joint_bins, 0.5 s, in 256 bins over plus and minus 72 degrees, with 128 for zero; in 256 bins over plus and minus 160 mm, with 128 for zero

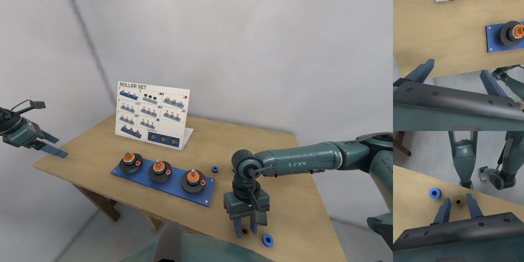R joints 74 52 -97 133 -86 88 -102, 213 -174 33, -42 -2 -91, -5 100 0, 38. L joints 109 66 -114 74 -67 71 -44, 537 438 147, 23 -25 -94, -74 -68 0, 110. Torso joints 330. Base. Camera 115 -14 490, 78 -12 -61, -16 -99 0

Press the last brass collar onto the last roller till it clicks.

127 129 127 126 127 128 125 87 128 128 128 128 128 128 128 255 128 128 128 128
